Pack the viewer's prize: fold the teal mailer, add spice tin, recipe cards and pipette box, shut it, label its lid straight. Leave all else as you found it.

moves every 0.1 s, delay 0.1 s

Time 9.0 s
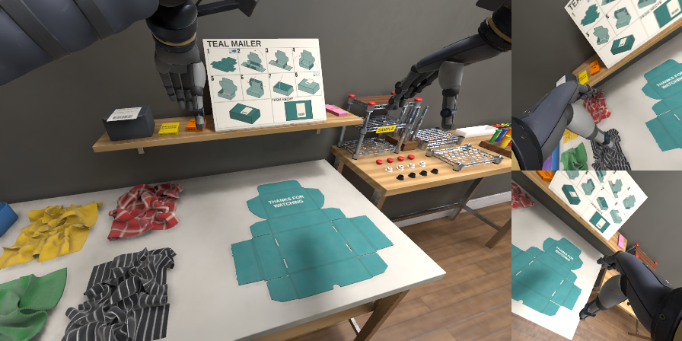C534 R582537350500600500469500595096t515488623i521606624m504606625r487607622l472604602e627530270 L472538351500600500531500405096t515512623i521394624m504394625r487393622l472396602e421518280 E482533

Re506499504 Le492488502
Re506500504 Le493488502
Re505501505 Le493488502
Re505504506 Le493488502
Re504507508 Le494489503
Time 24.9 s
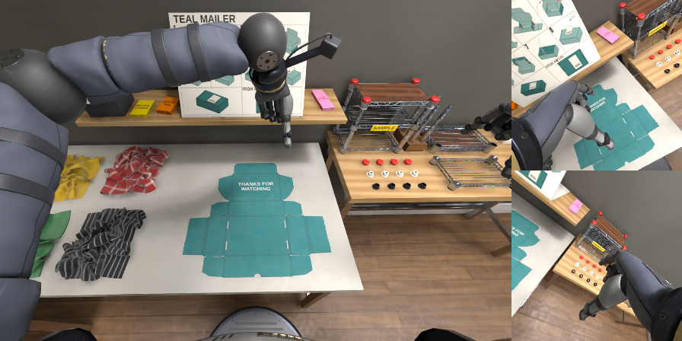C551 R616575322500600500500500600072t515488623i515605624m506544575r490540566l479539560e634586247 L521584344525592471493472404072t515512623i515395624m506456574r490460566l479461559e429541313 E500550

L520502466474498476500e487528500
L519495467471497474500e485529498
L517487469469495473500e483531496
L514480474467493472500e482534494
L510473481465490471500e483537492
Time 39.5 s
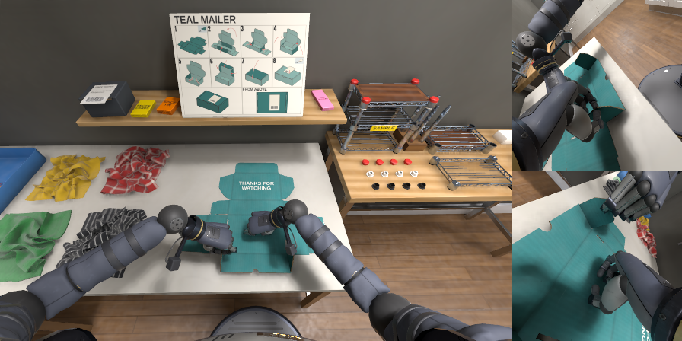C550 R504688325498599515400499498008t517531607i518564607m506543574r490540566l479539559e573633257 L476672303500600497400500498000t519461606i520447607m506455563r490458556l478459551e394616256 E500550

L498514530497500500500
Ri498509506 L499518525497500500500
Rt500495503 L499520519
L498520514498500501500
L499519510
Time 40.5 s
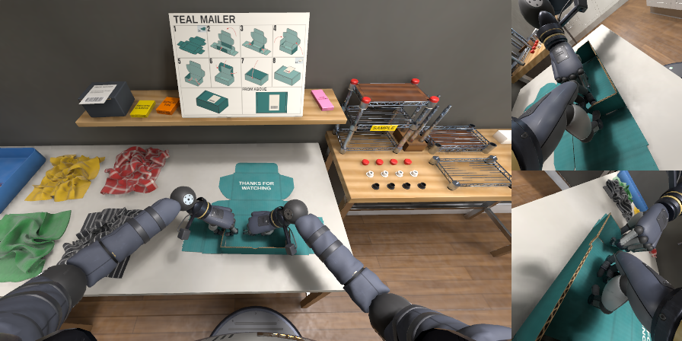C550 R504688324498599515400498498008t517531607i518564607m506543574r490540566l479539559e573633257 L475681320501600490400501499000t517461605i519447607m506455562r490458556l478459551e404619267 E500550

Rt500497501i499505504 L500494495t501503500i500497500
Rt500502499i500499500m500500499r500500499 L500492495t501500500i500499500
Rt501505498i501496499m500500497r500500497l500500497 L500490495t500501500i500498500
R503505498t501506498i501494498l501500497 L498486499503500500500t500507501i500491500m500500503r500501502l500501501
R506492499t501505499m500500497r500500497 L494481508507500500500t500508500i499490500m500500506r500502506l501503503
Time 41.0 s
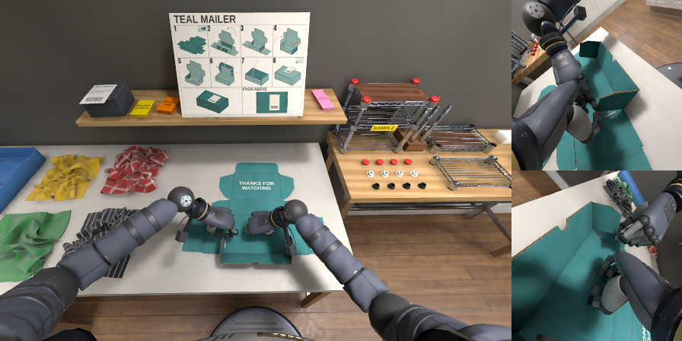C550 R504688324498599515400499498008t517530605i518563606m506543573r490540565l478539559e573633257 L475677318500600492400500499000t517463606i519445607m506455563r490458556l478459551e401617265 E500550

R514480502499500499500i500497500 L484483512507499499500t500507502m500501507l501502505
R524473505497500502500t500498501i500502501m500500501r500500501l500500501 L468492510504499497500t500506500i498494500m500501507
R536475506495500504500t499492502i499508502m500500502r500500502l500500502 L456500506501500496500t499507501i498493500m500501505r500500502l500500503
R547478507493499505500t499491502i499508502m500500502l500500503 L450504505500500495500m500500503r500500502
R553483506492499505500t499491501i499509501m500500502r500500502l500500502 L451507504500500495500t499507501i499494500l500500502
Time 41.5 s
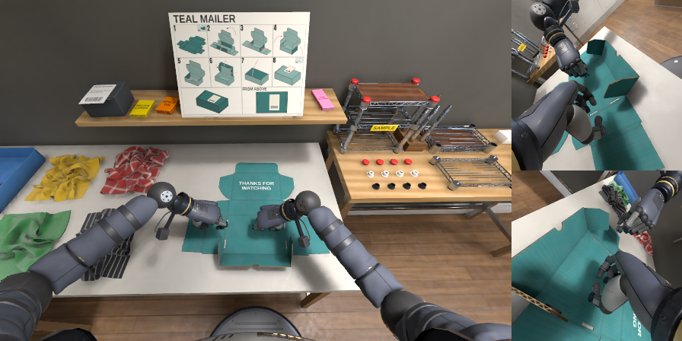C551 R512680325497599511400498498002t518534605i519560606m506543571r490540563l479539557e581631257 L465671321503600500400502498012t517473607i518433607m506457572r490460562l479461556e392612261 E500550

R556486505493500505500m500500502 L453511504500500495500t500505500m500500501r500500502
R557492503495500504500t499495500i499505500r500500502e526490496 L464518503t500503499i500497500r500500502l500500502
R557498500 L480527501500500499500
R556504497t499496500i499504500 L492526500r500500502
R557506497
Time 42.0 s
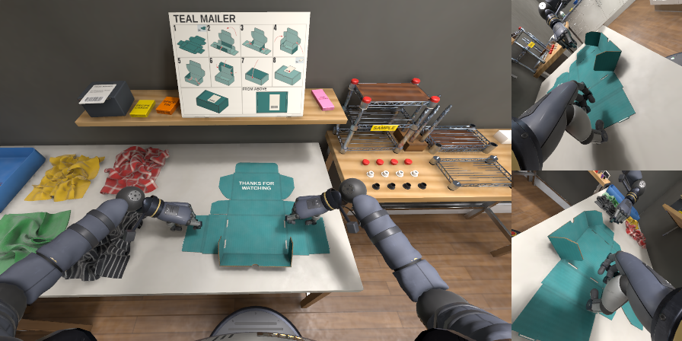C551 R543672327489599500401489498020t517522606i517572607m506543574r490540566l479539559e597625256 L442678323510599500401510498024t516480606i517426608m506457574r490460565l478461559e388610256 E500550

R548514498 L500503500
R531526498
R514526499
R504514500
hold
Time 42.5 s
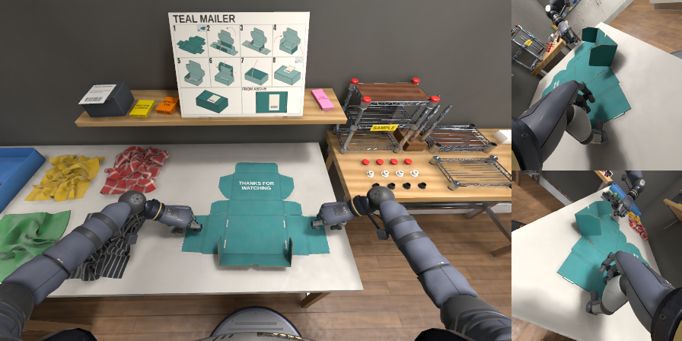C551 R563681326489599500401489498024t516520606i516574607m506543574r490540566l479539559e603622254 L441682323510599500401510498024t516480606i517425608m506457574r491460566l478461559e389611256 E500550

hold
hold
R498509498500502500500 L500508505500502500500
R496518496500503500500 L499516509500504500500
R494518496 L500517507
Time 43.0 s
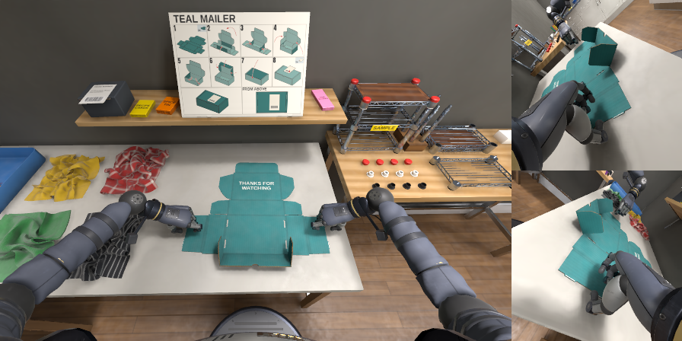C551 R564683326489599500401489499024t516520606i516574607m506543574r490540566l479539559e602623254 L441683324510599500401510499024t516480606i517425608m506457574r491460566l478461559e390612257 E500550

R493512499 L502513503
R490506500 L507508499
R489503499 L511503499
R492499499499500500500 L510501499
R493493500t501501500 L509497500
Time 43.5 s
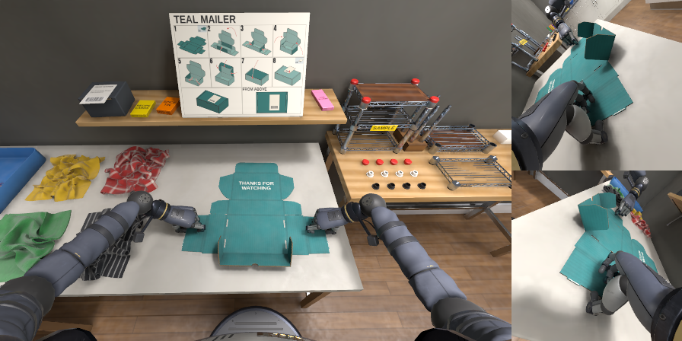C550 R560688326490600501400490501025t516518606i516574607m506543574r490540566l479539559e600624254 L443688327509600500400509501025t516482606i517425608m506457574r491460566l478461559e394614261 E500550

R492485500 L509492499
R489477500t500504498 L509485499
R482474499 L513478498t500495498
R475475499t500507496 L518475499t499494497
R467481499t500508496 L525477499t499492496
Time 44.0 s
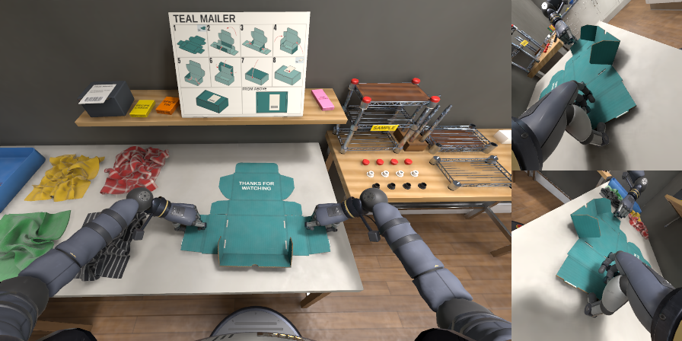C551 R558679325491600500400491501029t518514608i516574607m506543574r490540566l479539559e601623253 L445682326509600500400509501030t517486609i517425608m506457574r491460566l478461559e392613260 E500550

R462490499t500509496 L531481499t499491496
R466500498499499504500 L536489498499500496500t499490496
R481506499499500506500 L535499499499500495500t499492497
R502504500499500506500t501499501 L525505499499501495500
R519499501t502497502i500499500 L510505499499501496500t500500501
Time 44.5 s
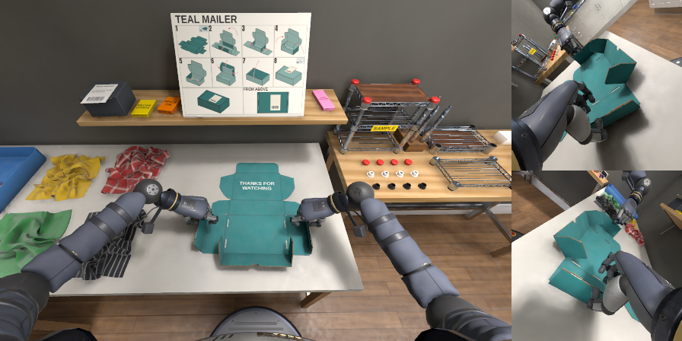C550 R544672325487599501401487501018t516525603i516575607m506543574r490540566l479539559e598625254 L458672327512599501401512501019t517476603i517425608m506457574r491460566l478461559e394613262 E500550

R525492508t501495503 L491500500t500504502
R521486519t500498503i500498500 L476494504i500501500
R509487536t499501501r500501499 L475489514t500505503
R495497548t500505500i501496499m500500497r500500498l500500498 L483487526t500502502i500503500
R486510551t499501500i500499500m500501500r499500500l500500501 L497492539t500499501i500502499r500500499
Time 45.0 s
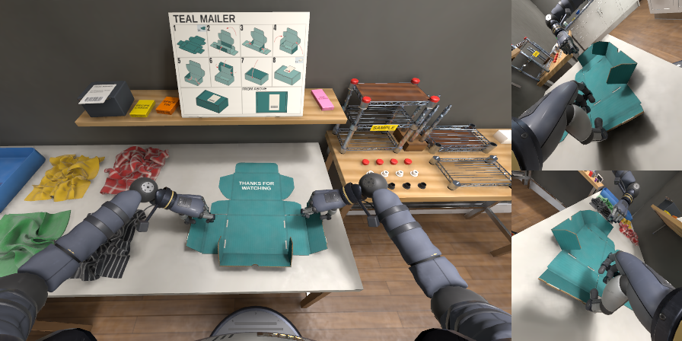C550 R552668333484599500401484501020t517523606i517573607m506543574r490540566l479539559e600622260 L454670328515599500401515502021t517477605i517426608m506457574r491460566l478461559e392612262 E500550

R484521545t500504499i501495499m500500499r500500499l500500499 L508501547t500498501i500503500r499500500
R489532529t500499501i500499501m500500502r500500501l500500501 L516512546t500498500i500502500r500500499
R495535513t500501500i500497500m500500501r500501500 L517521539t500494499i501506499m500500497r500500498l501499498
R499524502t500498501i500501501r500500501 L512530523t500499500i500502500m500499500r500499500l501500500
R500508499 L506533510t500496499i501505499m500500498r500500499l500500499
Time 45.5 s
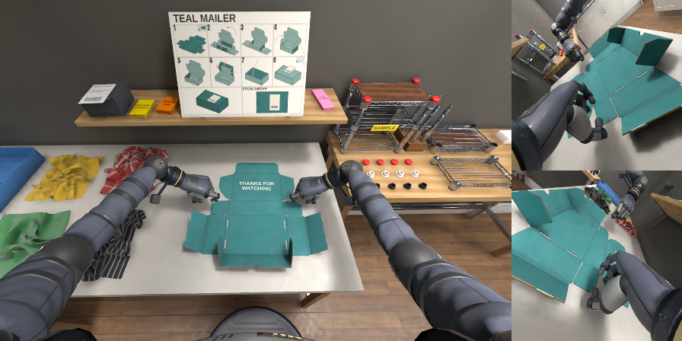C551 R546680351484599499401484501016t517525606i517569607m506543574r490540566l478539559e585619279 L457672350516599499401516502016t517475606i517431607m506457574r490460565l479461559e408612280 E500550

L501523502t500502501i500498501m500500502r500500501l500500502
Ll500500501
Lt500503501
L499501499
R500502500 L500502499
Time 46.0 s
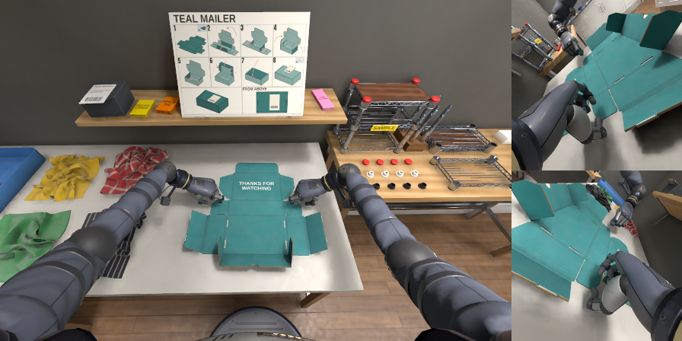C551 R546682352484599500401484501017t517524606i517570608m506544574r490540566l478539559e584619280 L459682353516599499401516502016t517475606i517431608m506457574r490460566l479461559e415613284 E500550

R500510499 L499510499
R498518498 L499518499
R496517499 L502517500
R494511500 L506511500
R491505500 L509505500
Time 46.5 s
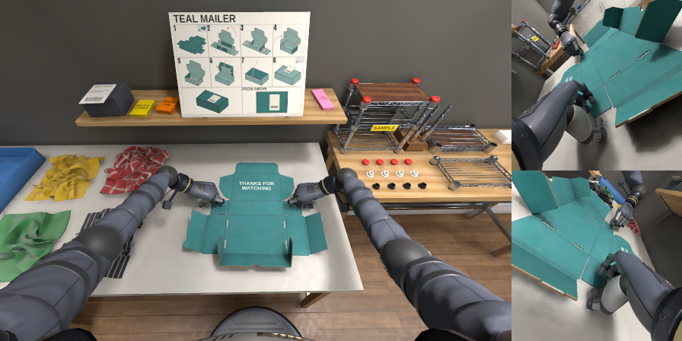C551 R545687351484599500401484501017t517524606i517570608m506544574r490540566l478539559e582619281 L459687352516599499401516502017t517476607i517431608m506457574r490460566l479461559e418614285 E500550

R489504499 L511504499
R491499500 L509499500
R493494500 L508494499
R492488500 L508488499
R491481499t500503498 L509481499t500497498e490497498
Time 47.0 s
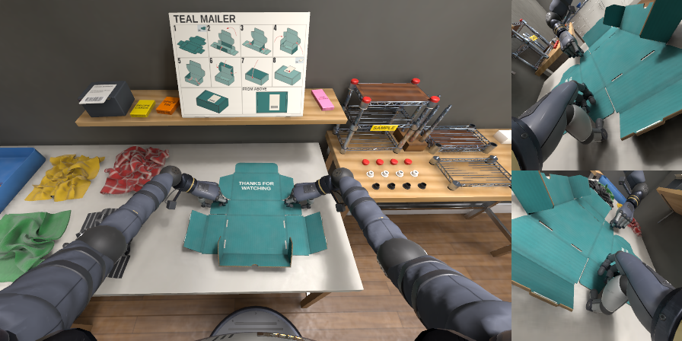C551 R542687351485599500401485501020t517522608i517570608m506544574r490540566l478539559e581619281 L462687352515599500401515501020t517478608i517431608m506457574r490460566l479461559e419614285 E500550

R485474499t500505498 L515474499t499496497
R478472499500500501500t500506497 L523472499t499495497
R469477500t499507497 L532477498t499494497
R462485500t500508497 L538485498t499493498
R459496500499500505500t500507498 L541496499499501495500t499494498
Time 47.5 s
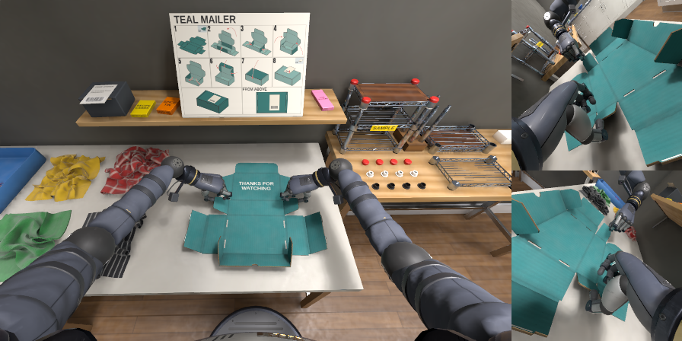C550 R536674353485599501401485501020t517522606i517570608m506544574r490540566l478539559e582620280 L469674354515599501401515501019t517478605i517431608m506457574r490460566l479461559e414613285 E500550

R461507501499500509500 L539506500499500491500t500496500
R469518501499500512500 L531518500499500487500t500500502
R478523501500500514500t500498502 L522524500499500485500t501502503
R487523499501500510500t500497503 L513523499500500490500t501503503
R494521499t500496503 L507520498t501503503
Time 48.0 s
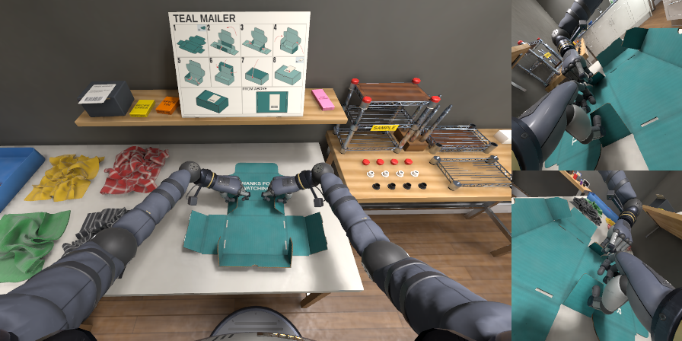C551 R517677352469595500405469501013t517529604i517570608m506544574r490540566l478539559e572622280 L486677352531595499405531501013t516472604i517431608m506457574r490460566l479461559e426617285 E500550

R498516500500500501500 L503516499t500503502
R498512500t501497502 L501513500t500503502
R499508500t501497502 L501508501t500503501
R500502500500500499500 L499502500
R502491500500500497500 L496490498500500503500t499503501
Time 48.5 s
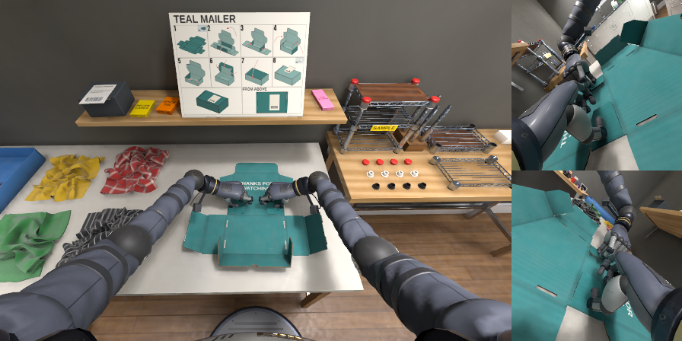C550 R515685352466594501406466501016t517525606i517570608m506544574r490540566l478539559e568621283 L489684353534594500406534502016t518474606i517431608m506457574r490460566l479461559e432617288 E500550

R505478500500500494500 L492476494499500505500t500501500
R510472499500500489500t500498500 L489468482500500508500t500497499i500503499m500500499r500500499l500500499e458500481
R515475497500500486500t500503499i500497500 L488470469500500511500t500493498i500505498m500500497r500500497l500500498
R519484498501500486500t500504498i500498499 L501486462503500513500t501490497i501508497l501500497
R520495500503501487500t500508497i501494498m500500498r500500498l501500498 L520505462506499513500t501489496i502509496m500500497r500500497
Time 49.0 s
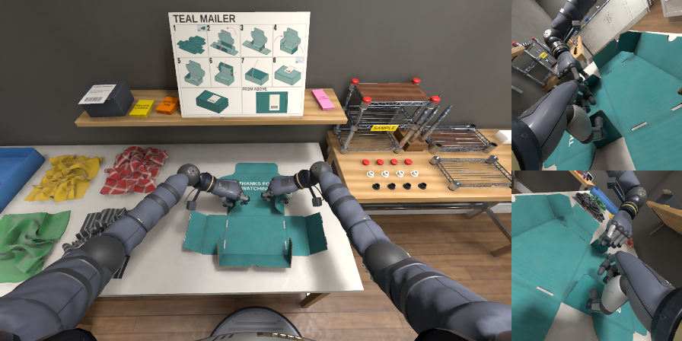C551 R520675351480598501402480501018t518523607i517569608m506544574r490540566l478539559e575622280 L484674345522597500403522502014t517473606i517433607m506457573r490460565l479461558e416617280 E500550

R520501501504501488500t499501499i500498500m500500501r500501500l501500500 L535519465508499512500t501491497i501508497m500500497r500500497l501499497
R519502500504500490500t500504501i500496501m500500501 L539525470508499511500t501494498i501506499m500500497r500500497
R512501500503500494500t500501501i500496501r500500501l500500501 L532525477506500508500t500507503i499495504m500500504r500500504l500500504
Rt500505500 L520523486504500504500t499508504m500500502r500501503l500501502
Rt500503500i500495500 L511522494m500500502r500501503
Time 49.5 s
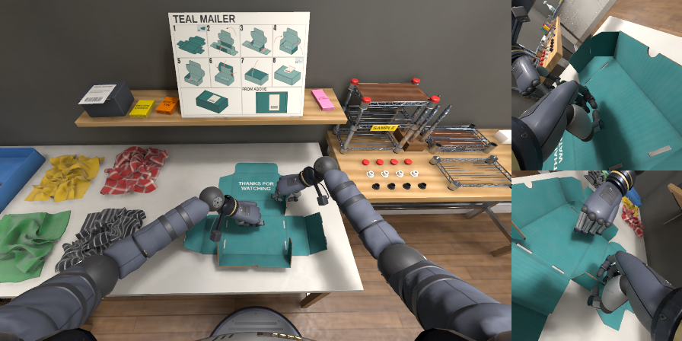C551 R530674352500600507400499502009t517530607i518563608m506544574r490541566l479539559e581621278 L498682328501599512400501502000t518463603i519442605m506457570r491460561l479460556e417623272 E500550

Rt500503500i500496500 L507522497m500500502r500500502l500500502
Rt500502500 L504515499l500500502
Rt500502500i500497500 Li499498502
Rt500503500 Li499497503
R501502502t500503500i500498500 Lt501501502i499497504
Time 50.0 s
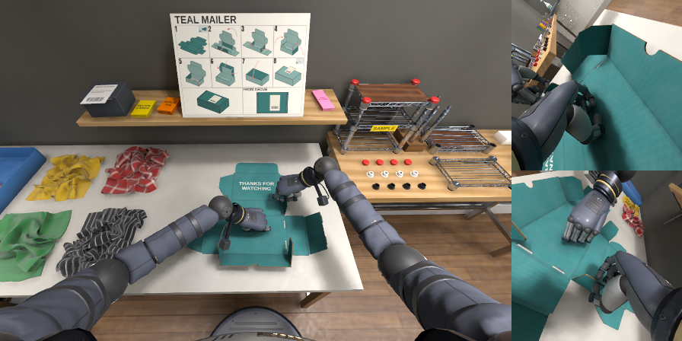C550 R530674352500600508400500502002t517534606i518558608m506544574r490540566l479539559e581622279 L502688328501599515400501501006t517469605i518439605m507457574r491460566l479461559e422625272 E500550

Rt501501499i501497499 Li499496504
Rt501503497i501495497m500500497r500500498l500500498 Lt501502503i498495505
Rt500499500i500500499m499500500r499500500l500500501
Rt500502499i500498499m500500499r500500499l501500500 Li498494505
Rt501506498i501495498m500500498r500501498l500500499 Li498493505
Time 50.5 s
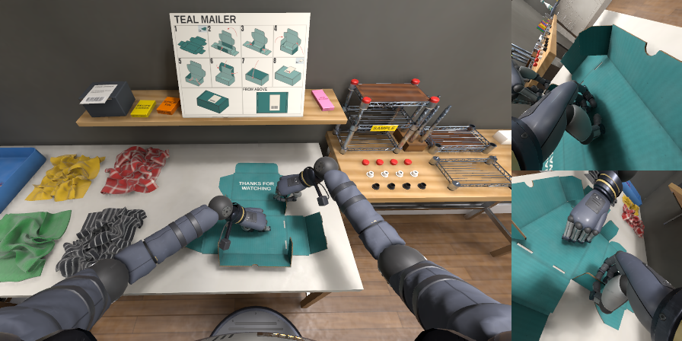C550 R530674352500600508400500502000t518537605i519555607m506544573r490540565l479539559e581622279 L502688328501599514400501501006t517469605i518440606m507457574r491460566l479461559e422625272 E500550

Rt501511495i502490495m500500497r500500497l500500497 Lt502502504i498492506
Rt501511494i502490494m500500497r500500497l500500497 Li498491506
Rt501511494i502489494m500500497r500500497 Lt502503504i498490506
Rm500500497r500500497l501501498
Rm500500497r500500497l501501498 Li498489506
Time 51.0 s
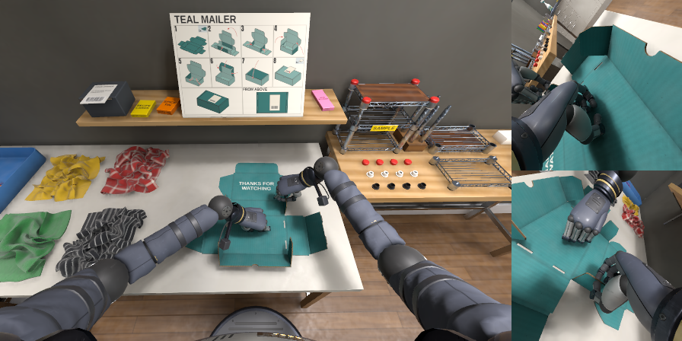C550 R530674352500600508400500502000t518539605i519553607m506544569r490540561l479539556e581622279 L502688328501599514400501501005t517469606i518439607m507457574r491460566l479461559e422625272 E500550

Rt501512493i502489493m500500497l501501498
Rm500500497r500501497l500500498 Li497488506
Lt502504503
Rm500501497l500500498 Li497488506
Li497488506
R502503502r499501499l500501499 Li497487506
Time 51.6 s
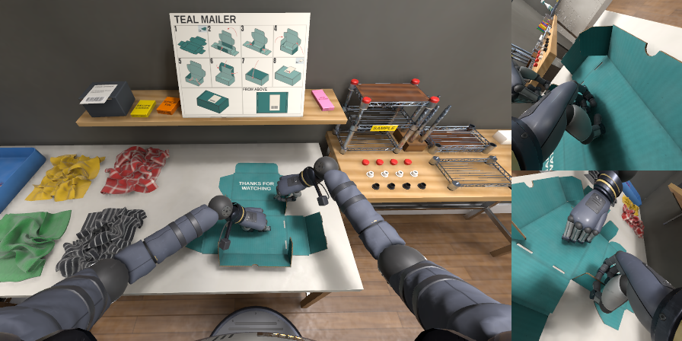C550 R530674352500600508400500502000t518539606i519553607m506544564r490541557l479540552e581622279 L502688328501599514400501501006t517469606i518438607m507457574r491460566l479461559e422625272 E500550

Lt502504504
Li497486507
Rr500501499l500501499
L499512498
R501502501 Lt502505503
R501500496501500499500
R500498489502500499500 Lt503505503i497486506
